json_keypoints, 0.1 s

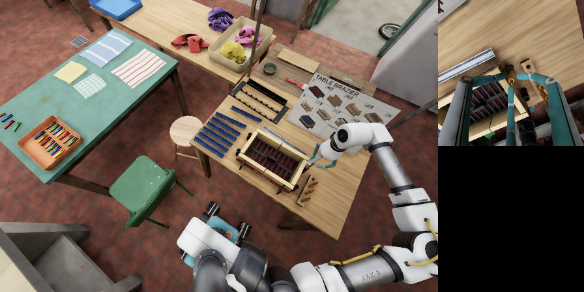R 583 -208 129, -2 -1 -100, -89 -46 2, 30, tips 0 -22 199, 19 11 199, -18 11 199. Base. Camera 101 24 975, 34 22 -91, 53 -85 -1
{"arm": {"points": [585.2, -206.7, 249.3, 605.3, -195.9, 128.8, 560.6, -219.1, 129.8], "thumb": [0.0, -21.7, 199.0], "index": [18.6, 11.2, 199.2], "middle": [-18.5, 10.6, 199.3]}, "base": [0.0, 0.0, 0.000]}

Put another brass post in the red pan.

{"arm": {"points": [562.7, -224.7, 287.8, 584.5, -215.6, 167.6, 538.5, -234.7, 168.1], "thumb": [0.0, -21.7, 198.9], "index": [19.1, 11.7, 199.2], "middle": [-18.4, 11.0, 199.3]}, "base": [0.1, 0.0, 0.000]}
